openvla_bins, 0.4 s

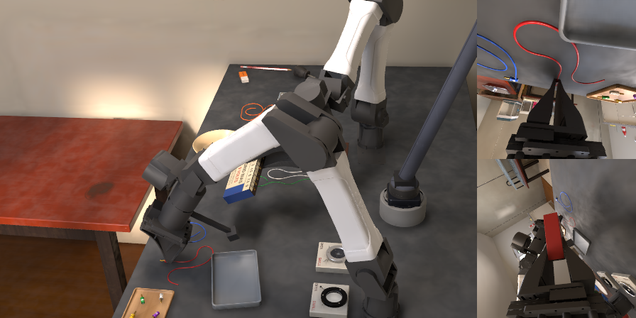R 31 9 1501, -74 66 -15, 54 70 46, 21. L -142 208 1425, -48 71 51, -7 55 -83, 5. Camera 1764, -7 -84 -54

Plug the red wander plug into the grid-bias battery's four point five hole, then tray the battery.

127 128 127 126 127 129 38 134 120 120 128 133 121 0
